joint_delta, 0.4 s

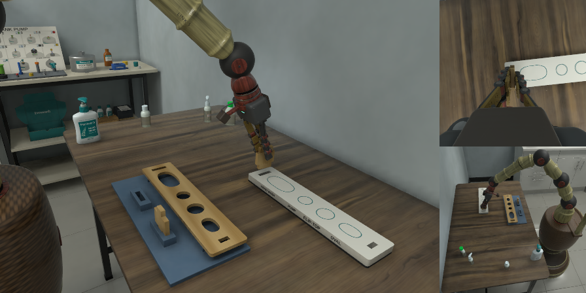R joints 19 31 9 92 12 27 -24, 736 -209 92, 38 -3 -92, -7 -100 0, 9. Torso joints 84. Base. Camera 201 -801 465, 49 76 -41, 84 -53 2

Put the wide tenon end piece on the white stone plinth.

R503511504489524499446491 B500500500
